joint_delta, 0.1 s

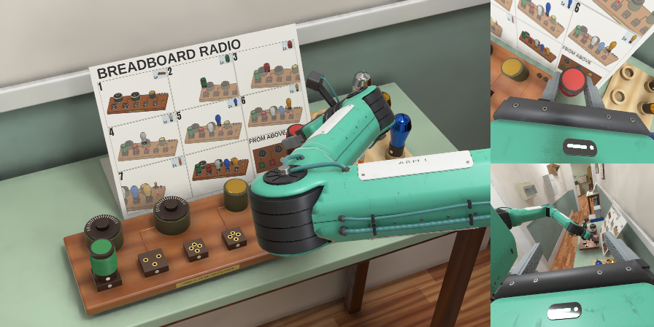R joints 27 37 8 119 -60 79 -29, 480 -225 461, 9 99 -7, 99 -10 -9, 110. L joints 71 52 -96 114 -157 68 88, 637 260 138, 71 10 -70, 13 -99 0, 41. Torso joints 726. Camera -190 1024 1082, 59 -45 -67, -60 -80 1

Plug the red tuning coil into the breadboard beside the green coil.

L499543506495501519529488
